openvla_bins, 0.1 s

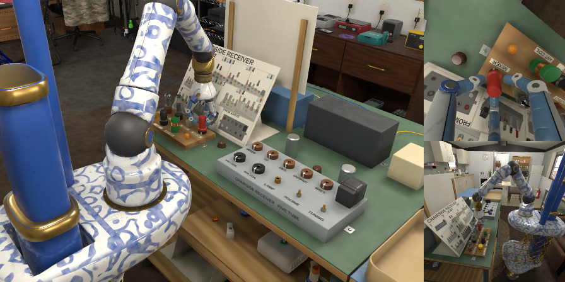R -32 -76 1426, -3 86 50, -67 -39 63, 38, tips 0 -27 146, 23 13 146, -23 13 146. Base. Camera 1528, 3 -86 -51

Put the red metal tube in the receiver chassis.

128 127 128 128 128 128 65 128 130 128 126 127 128 130 127 128 128 128 128
